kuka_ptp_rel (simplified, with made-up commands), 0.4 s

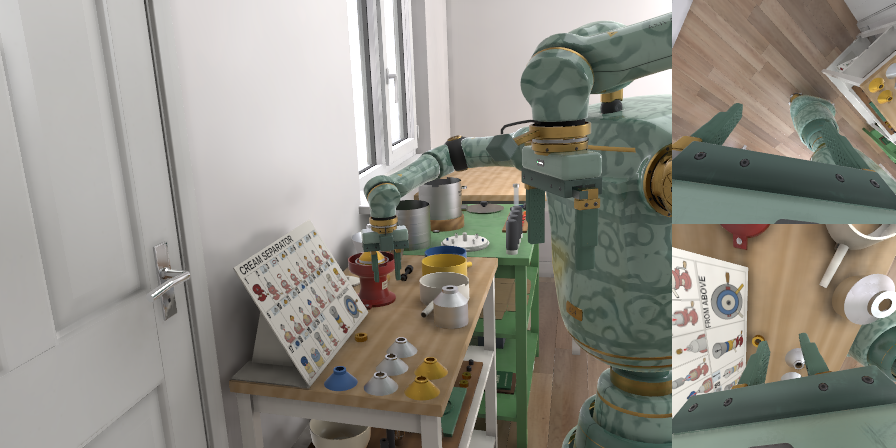R joints 82 73 -86 108 -127 95 -76, 438 -393 144, 0 0 -100, -99 12 0, 42. L joints 9 138 5 111 164 -91 45, 391 380 424, 0 0 -100, 0 -100 0, 110. Torso joints 286. Base. Camera 769 1093 662, -14 -96 -24, -98 16 -8

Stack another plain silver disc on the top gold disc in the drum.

R: PTP_REL {A1 -3.31, A2 -11.80, A3 -3.20, A4 1.60, A5 -5.59, A6 -3.02, A7 15.76}
